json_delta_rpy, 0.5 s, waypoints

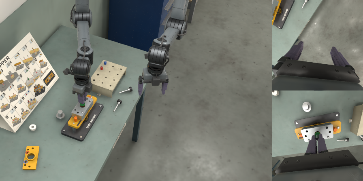R 391 -272 152, 0 0 -100, -87 49 0, 10. L 490 29 293, 0 0 -100, 0 100 0, 94. Base. Camera 1592 -303 1461, -68 16 -72, 14 99 8

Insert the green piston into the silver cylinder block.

{"right": {"position": {"x": -0.2, "y": 0.0, "z": -9.2}, "grip": 0.00}, "left": {"position": {"x": 0.1, "y": -0.1, "z": 0.3}}}
